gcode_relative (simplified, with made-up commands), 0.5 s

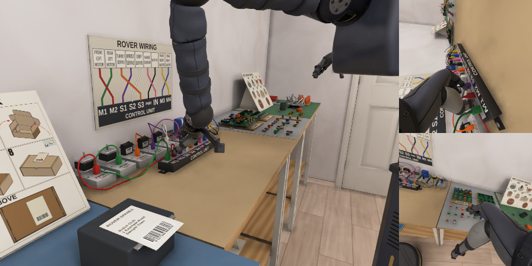R 466 -274 290, -13 31 -94, 92 39 0, 96, tips 15 -12 123, 21 106 124, 4 106 125, -13 107 122, -28 104 102. L 356 480 57, 56 44 -71, -63 78 -1, 14, tips 17 -26 125, 15 -66 125, 7 -44 72, -10 -40 66, -22 -39 59. Base. Camera -440 760 335, 88 -39 -25, -40 -92 2

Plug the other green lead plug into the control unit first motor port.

T2 G91 G1 X-55.9 Y-55.1 Z75.2 A0.3 B0.5 C4.3 S11.0
T2 M100 (thumb) -1.7 -3.7 -0.2
T2 M100 (middle) -0.9 0.0 1.5
